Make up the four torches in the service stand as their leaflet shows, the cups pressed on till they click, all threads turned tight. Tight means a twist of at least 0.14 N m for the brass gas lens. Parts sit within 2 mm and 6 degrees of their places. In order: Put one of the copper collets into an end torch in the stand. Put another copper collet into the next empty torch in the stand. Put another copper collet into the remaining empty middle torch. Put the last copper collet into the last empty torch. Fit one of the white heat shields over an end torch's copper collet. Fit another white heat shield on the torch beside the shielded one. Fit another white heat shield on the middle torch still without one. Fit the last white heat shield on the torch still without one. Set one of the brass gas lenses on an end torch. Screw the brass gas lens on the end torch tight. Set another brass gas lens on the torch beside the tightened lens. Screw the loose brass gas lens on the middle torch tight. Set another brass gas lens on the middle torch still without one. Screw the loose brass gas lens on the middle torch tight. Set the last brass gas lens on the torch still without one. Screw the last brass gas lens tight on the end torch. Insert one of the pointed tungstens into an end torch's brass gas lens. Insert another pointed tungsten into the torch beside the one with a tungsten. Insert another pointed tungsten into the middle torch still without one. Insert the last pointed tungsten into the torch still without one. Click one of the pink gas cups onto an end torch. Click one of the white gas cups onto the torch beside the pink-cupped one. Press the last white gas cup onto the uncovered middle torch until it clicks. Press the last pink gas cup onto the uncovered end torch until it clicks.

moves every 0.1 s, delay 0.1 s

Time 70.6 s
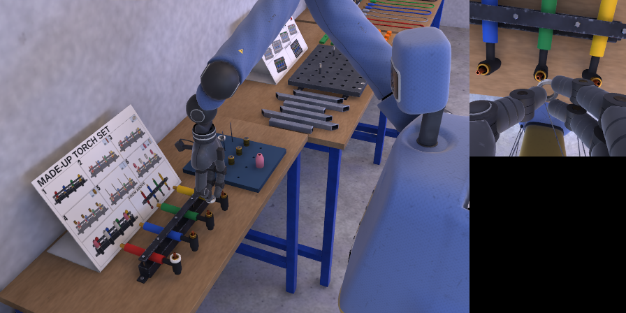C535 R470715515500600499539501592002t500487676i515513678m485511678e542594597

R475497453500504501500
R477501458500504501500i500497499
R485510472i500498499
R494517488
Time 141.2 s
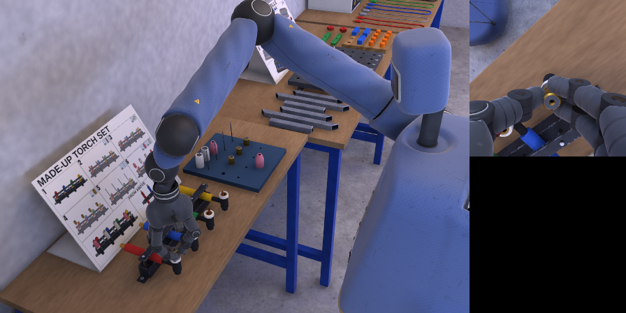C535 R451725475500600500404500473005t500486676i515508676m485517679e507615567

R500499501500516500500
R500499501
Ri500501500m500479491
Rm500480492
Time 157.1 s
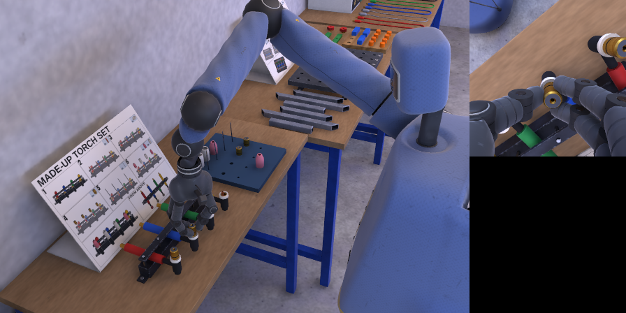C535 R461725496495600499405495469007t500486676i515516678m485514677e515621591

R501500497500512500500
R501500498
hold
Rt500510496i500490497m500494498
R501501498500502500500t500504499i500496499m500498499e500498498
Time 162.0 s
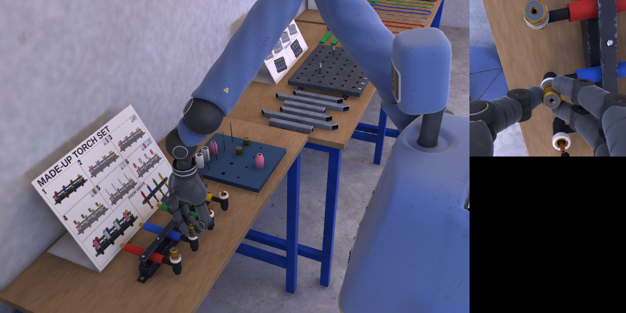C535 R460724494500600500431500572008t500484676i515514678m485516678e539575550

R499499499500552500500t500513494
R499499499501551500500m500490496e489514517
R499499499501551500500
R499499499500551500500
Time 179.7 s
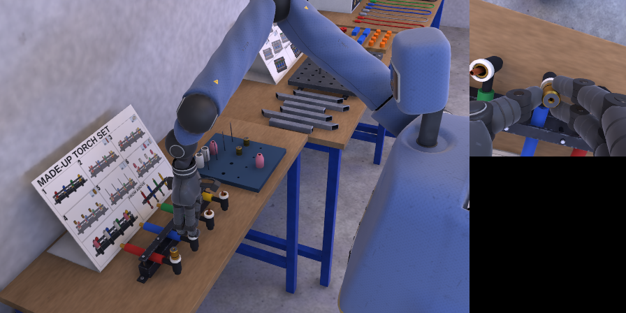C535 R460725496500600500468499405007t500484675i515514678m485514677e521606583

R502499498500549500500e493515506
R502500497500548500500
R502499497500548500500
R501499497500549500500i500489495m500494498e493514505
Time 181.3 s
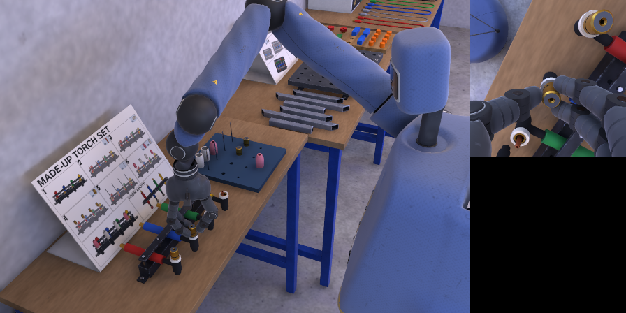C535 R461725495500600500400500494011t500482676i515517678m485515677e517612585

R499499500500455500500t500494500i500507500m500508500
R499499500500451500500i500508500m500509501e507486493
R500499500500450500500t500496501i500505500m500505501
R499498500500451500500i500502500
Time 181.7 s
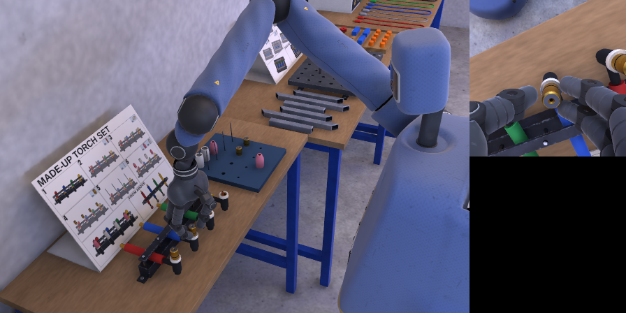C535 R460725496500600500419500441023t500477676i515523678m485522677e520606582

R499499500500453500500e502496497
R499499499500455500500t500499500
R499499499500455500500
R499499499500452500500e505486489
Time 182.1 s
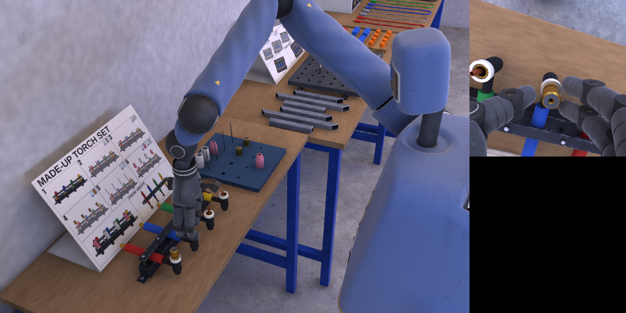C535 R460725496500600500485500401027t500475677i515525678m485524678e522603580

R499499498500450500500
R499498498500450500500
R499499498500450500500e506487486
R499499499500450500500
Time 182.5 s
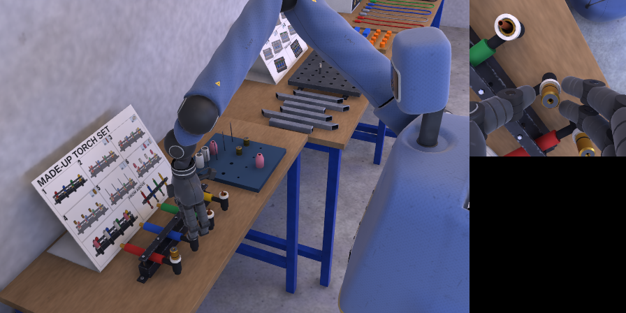C535 R459725496500600500555500416028t500474676i515525678m485524678e525596576

R499499498500450500500e507485485
R499498497500450500500
R500499497500450501500
R500499497500449501500e508486484
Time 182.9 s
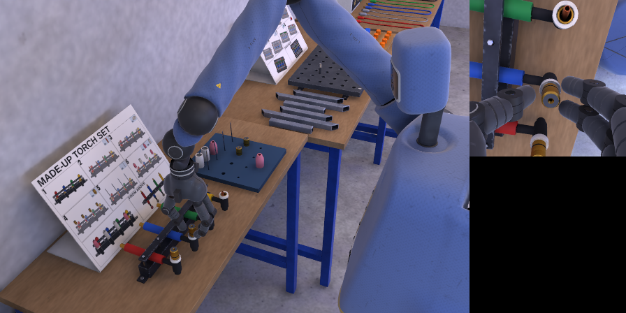C535 R459725495501600500597499475028t500474676i515525678m485524678e528590569

R501499498500448500500
R501498497500448500500e508486481
R501499497500448500500
R501499498500448500500e508487480
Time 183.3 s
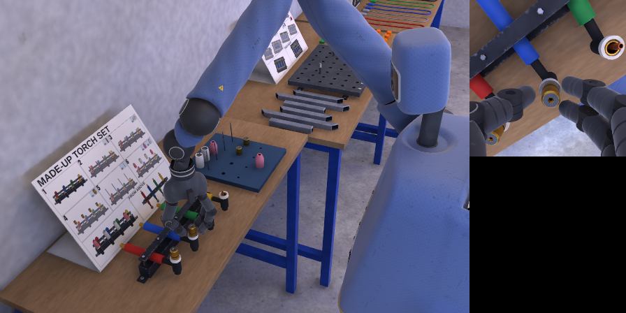C535 R459725495500600500587500550028t500474676i515525678m485524678e532583561

R502499498500448500500
R502499498500447500500
R502499498500448500500e509488480
R502498499499448500500
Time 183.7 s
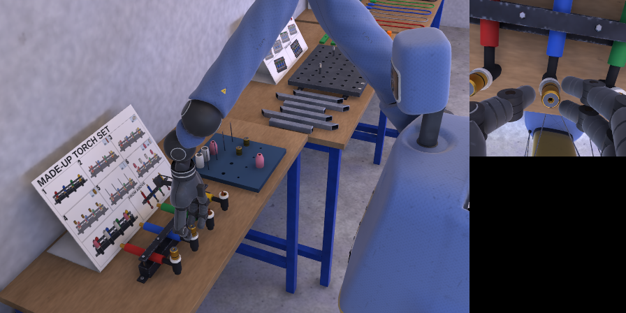C535 R460725494500600500527500596028t500474676i515525678m485524678e536577553

R502499499500448500500e509489479
R501499500500448500500t500505500i500495500m500495500
R501499499500447500500e508491476
R502499499500450500500t500505500m500495500e505495487
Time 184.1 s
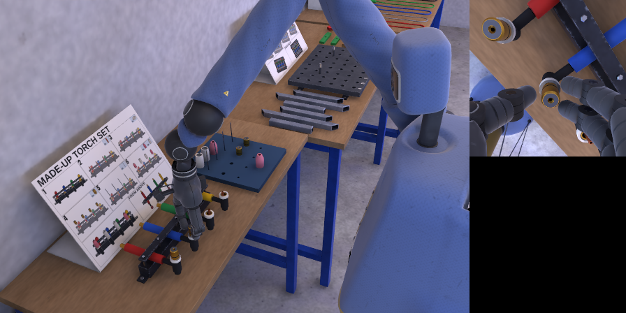C535 R460725495500600500452500588023t500477676i515523678m485522678e541572543

R502499500500455500500t500505500i500495500m500495500e497504511
R501499501500466500500t500505500i500495500m500495500e493507520
R501500501500484500500t500505500i500495500m500499500
R501499499500497500500t500499500i500495500m500501500
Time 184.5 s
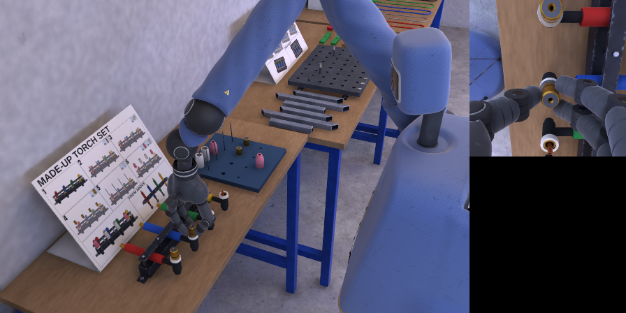C535 R460725495500600500412500547012t500482677i515517678m485517678e541572543

R501499498500502500500t500501500i500499500m500499500
R500499498500505500500t500506497i500496498m500495498
R500499499500509500500t500512495i500492496m500490497
R500499499500518500500
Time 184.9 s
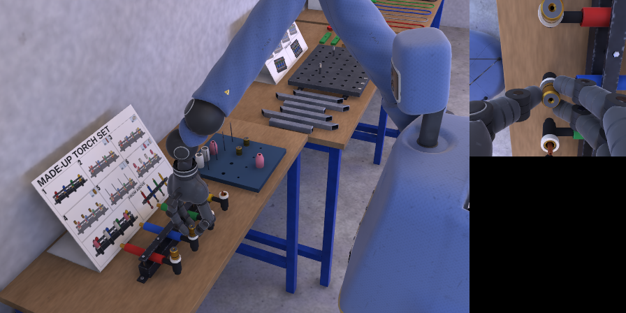C535 R461725495500600500413500549011t500483677i515516678m485517678e541572544

R500499498500534500500t500512495i500492497
R499499498500546500500t500512495i500492497m500492497
R499499498500550500500t500514494i500490496m500491496e490512519
R499498499500551500500t500516493i500488496m500489496
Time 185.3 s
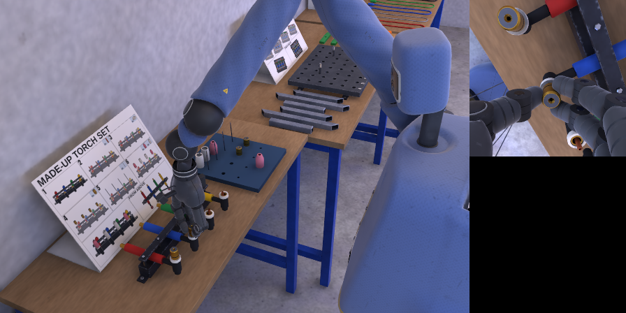C535 R460725494500600500451500587007t500484676i515514677m485514677e538576551

R499499499500552500500
R499499499500551500500m500490496
R499499500501551500500e489514516
R499499500501551500500
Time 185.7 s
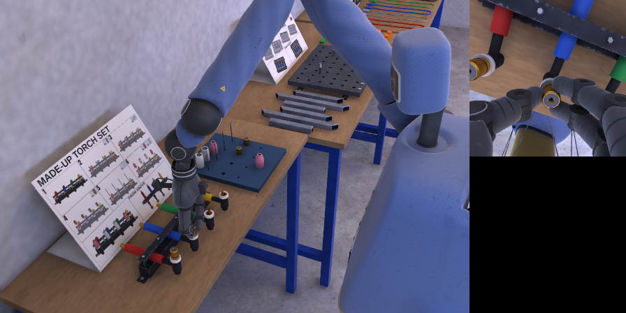C535 R460725494500600499525501597007t500484676i515514678m485513677e534581560

R499499500500551500500e490515516
R499499500500551500500
R500499501500551500500
R500499501500551500500e490517517
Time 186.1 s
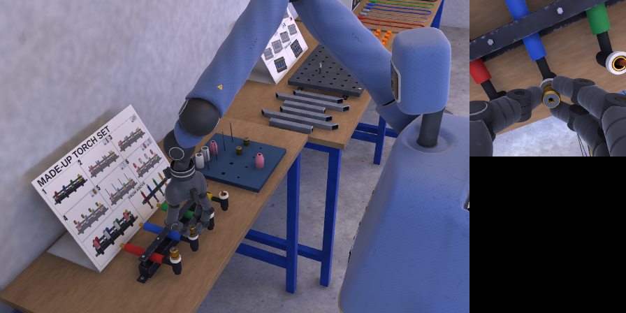C535 R459725495500600500585500553007t500484676i515514678m485513677e530587566

R501499501500552500500
R501499500501551500500
R501499501501551500500e491516512
R502499501500551500500
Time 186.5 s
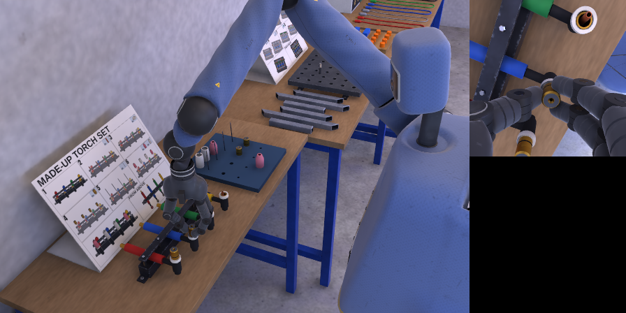C535 R459725495500600500598500480007t500484676i515514678m485513677e526595574

R502499500500551500500e492516513
R502499500500550500500
R502499500500549500500e493515510
R502499500500540500500
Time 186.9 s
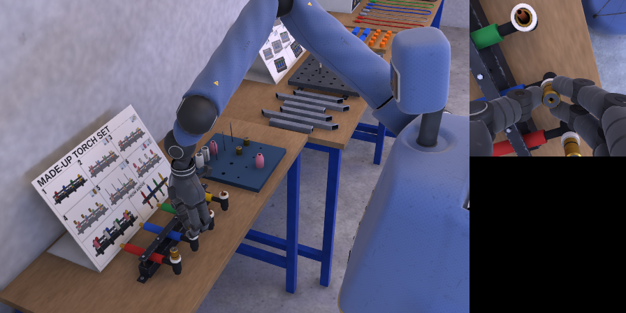C535 R459725496500600500558500419007t500484676i515514678m485513677e522601579

R502499499500521500500
hold
hold
hold
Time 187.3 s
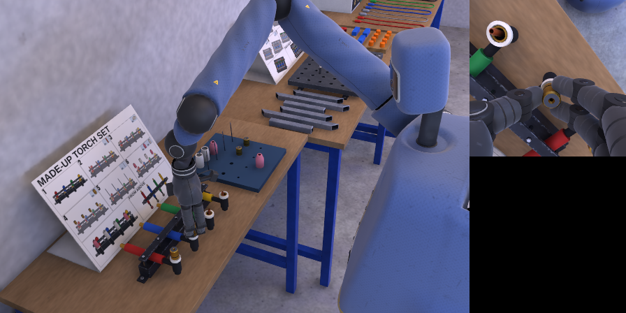C535 R459725496500600499533500406007t500485676i515514678m485514677e521604582

R501499499501513499500
R502499499501528500500
R502499498500538500500e495512507
R503499498500544500500
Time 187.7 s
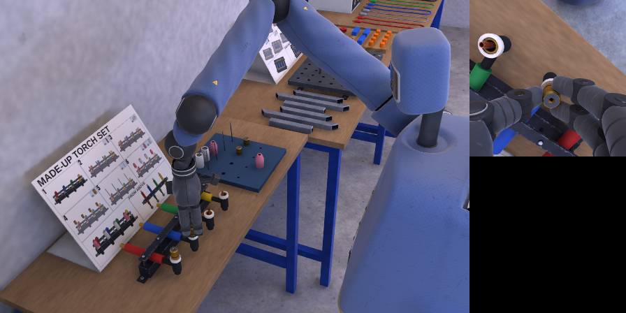C535 R460725496500600500507500400007t500485676i515514678m485514677e520606582

R503499498500547500500
R502499498500547500500e493514507
R502499497500547500500
R502499497501547500500
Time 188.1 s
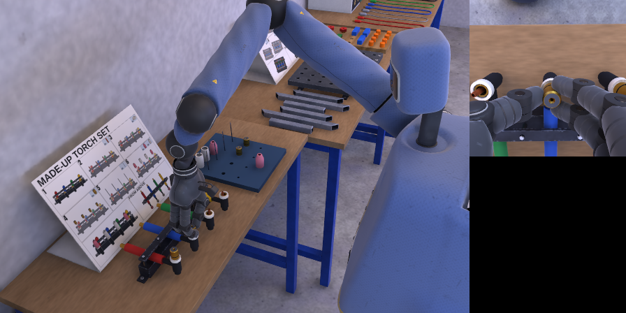C535 R460725496500600499442499418007t500485676i515514678m485514677e518612586

R501499497500548500500e494513504
R501499498500547500500i500491496m500486495e496508502
R501499498500544500500e505488493
R500499498500538500500e510476487
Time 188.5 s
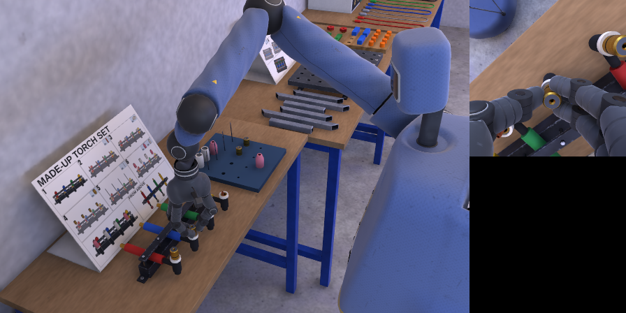C535 R461725495500600500403500474006t500486676i515511677m485517678e516616587

R500499499500523500500i500495498m500484494
R499499501500509500500
hold
R500498501
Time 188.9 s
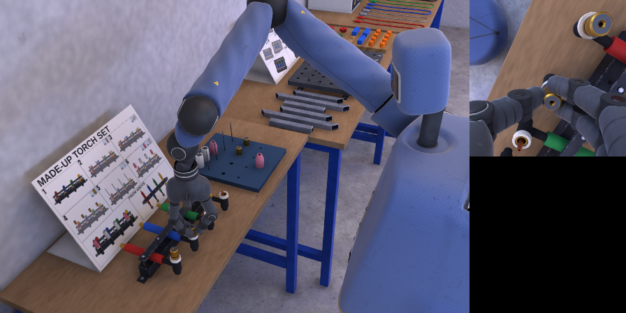C535 R461725495500600500400500502004t500486675i515508676m485517678e518610584

Ri500498499m500482493
hold
Rt500511496m500486495
Rt500504499i500499500m500495499
Rt500499500i500501500m500501500
Rt500498500i500502500m500502500
Rt500497500i500504500m500503500
Rt500496500i500505500m500504500
Rt500492500i500514501m500507499
R500499501i500516501
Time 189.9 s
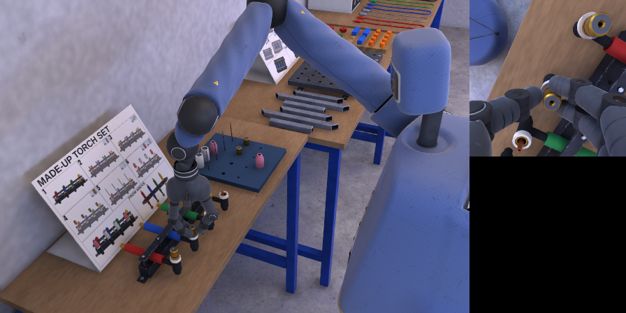C535 R461725495500600500400500502012t500482676i515511676m485521679e518610584

Ri500515501m500502499
Ri500506501m500499500
Rt500499500i500499500
Ri500497500
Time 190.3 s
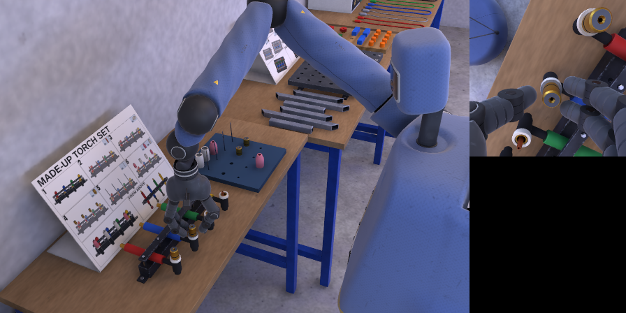C535 R461725495500600500400500502029t500476676i515528678m485525678e518610584

Ri500497500
hold
R500498499
R500490499
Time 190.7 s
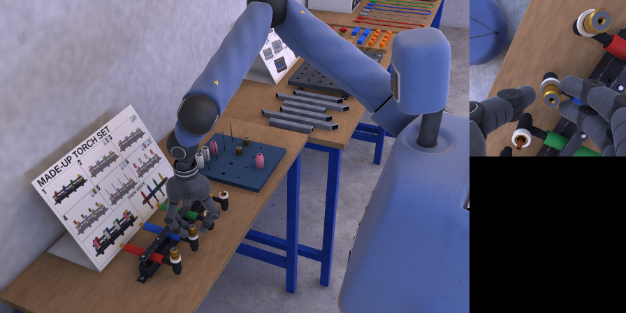C535 R461725495500600500400500502027t500475676i515524678m485524678e518610584

R501482499t500502500i500497500m500497500e506490498
R501476498t500503499i500497499m500497499e509485497
R502474501500498500500t500502500i500498500m500498500
R505477515500491500500t500504499i500497499m500497499
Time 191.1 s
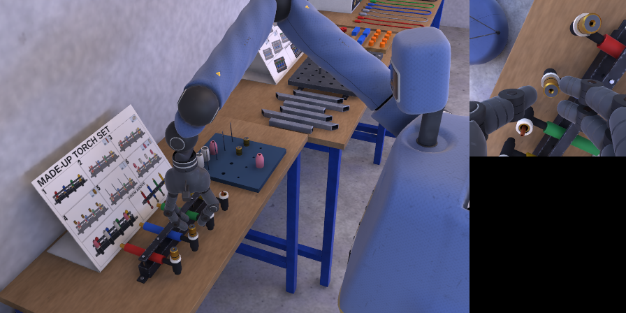C535 R461718495500600500400500501023t500477676i515522677m485522678e521606584

R509484531500482500500t500500501i500500501m500500501
R513495544500476499500t500503499i500497499m500497499e528492530
R516503550500473499500t500498501i500501501m500501501e530495532
R516507551501472500500e530498534
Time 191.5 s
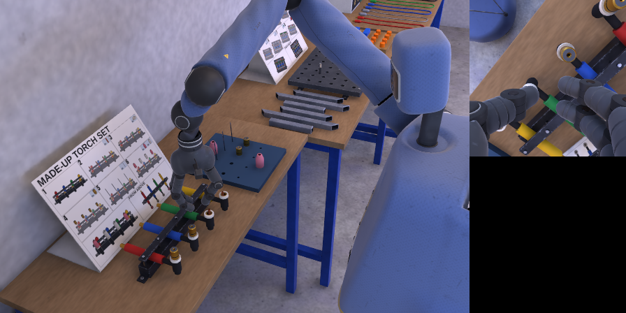C535 R465713510500600499403500474019t500479676i515520677m485520677e530601592

R516507550501471500500e530500533
R516507549501471499500e530500531
R516508550501471499500e531501530
R515507551500472500500e532501529
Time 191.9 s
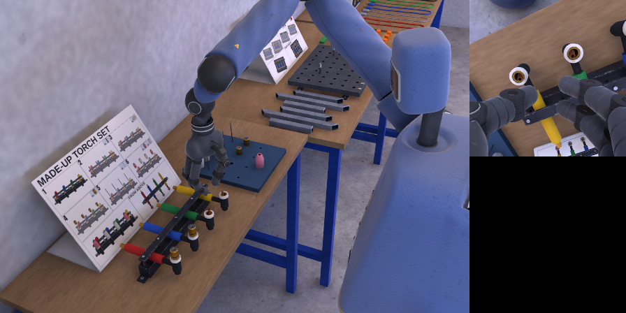C535 R471717532500600500423500436022t500477676i515522678m485522678e544600607

R515507551500472500500e533502527
R516507550501471500500e532503525
R516508550501471500500e531504523
R516507550501471500500e531503522
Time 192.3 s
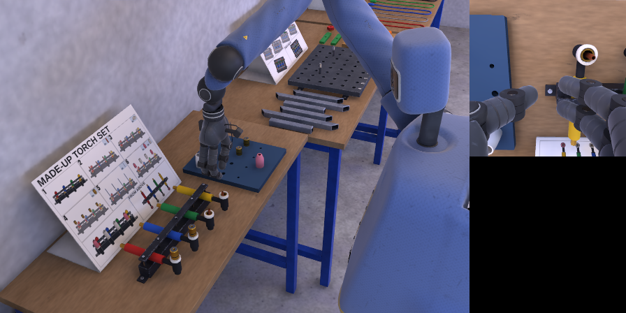C535 R477720555500600499457499410022t500477676i515522678m485522678e558601619

R516507550501471500500e531504521
R516507550501472500500e530505519
R515507550501472500500e529506517
R515507550501471500500e529506516
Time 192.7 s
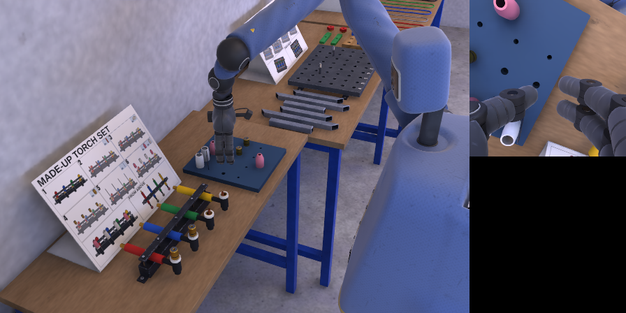C535 R483724577500600499497499400022t500477676i515522678m485522678e572603629

R516507549501471500500e528506515
R515506546501473500500e525509516
R513505541501476500500e521520521
R510504531501482500500e515521518
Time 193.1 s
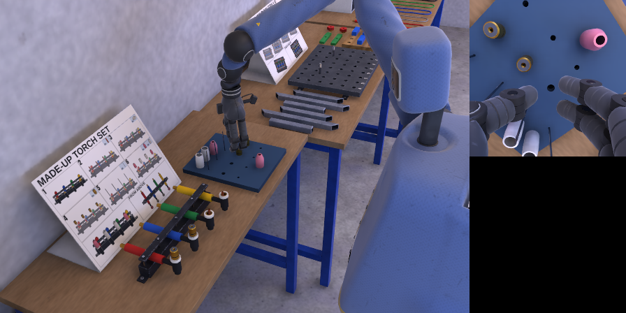C535 R489727598500600499538499407022t500477676i515522678m485522678e585605636

R506503520501488500500
R503500509501494500500
R501499502501497500500
R501499500
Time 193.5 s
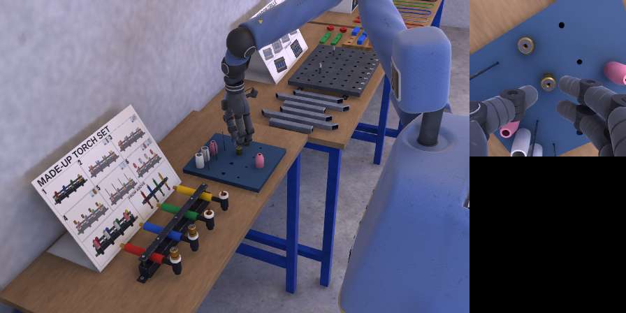C535 R491729607500600499552499414022t500477676i515522678m485522678e590611642

hold
hold
hold
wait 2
R500498498
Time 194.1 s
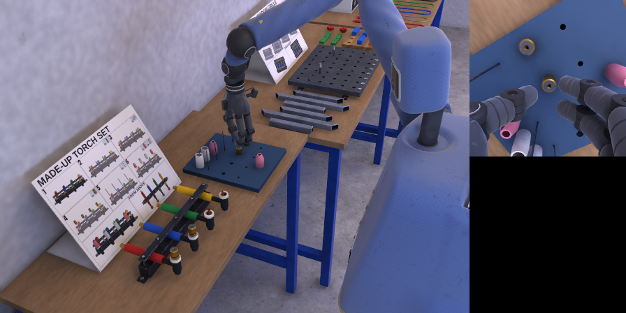C535 R491729607500600499552500415022t500477676i515522678m485522678e590611642

hold
R500498498
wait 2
R500505499
R499513499
R499519499
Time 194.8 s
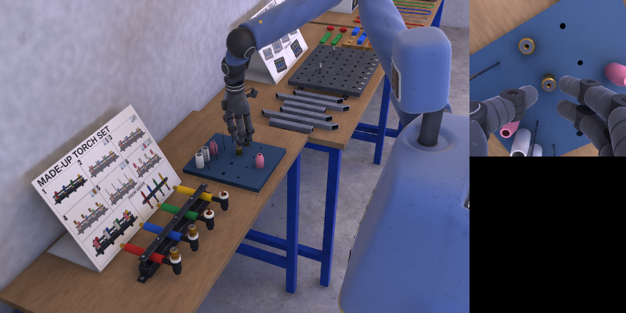C535 R491730607500600499552500415022t500477676i515522678m485522678e590611642

R500519499
R501516499501500500500
R501511499
R501505498
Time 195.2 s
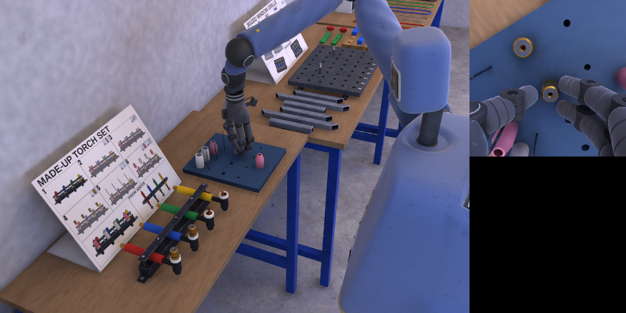C535 R490738607500600500552500415022t500477676i515522678m485522678e587615644

Re500500500
hold
R500498499t500504500i500495500m500495500
Rm500494500
